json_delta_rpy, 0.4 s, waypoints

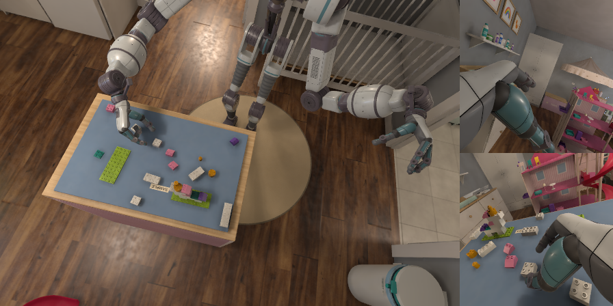R 724 -242 69, -9 76 -64, 99 11 0, 32, tips 21 22 153, 22 94 155, 8 54 93. L 470 638 323, 79 -43 -43, -60 -69 -41, 119, tips 21 13 152, 30 -130 154, 6 -130 154. Base. Camera 1041 196 1022, -40 -8 -91, -43 90 11

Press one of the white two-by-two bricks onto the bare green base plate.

{"right": {"position": {"x": -1.9, "y": 27.5, "z": -29.2}, "rotation": {"roll": 0.3, "pitch": -0.6, "yaw": -0.4}, "grip": 0.19, "thumb": {"thumb_x": -0.1, "thumb_y": 4.6, "thumb_z": 0.0}, "index": {"index_x": 0.1, "index_y": -4.5, "index_z": 0.0}, "middle": {"middle_x": 0.0, "middle_y": -0.1, "middle_z": 0.9}}, "left": {"position": {"x": 0.1, "y": 0.1, "z": -0.3}}, "base": {"forward": 0.0, "left": -0.2, "turn_left": 0.0}}
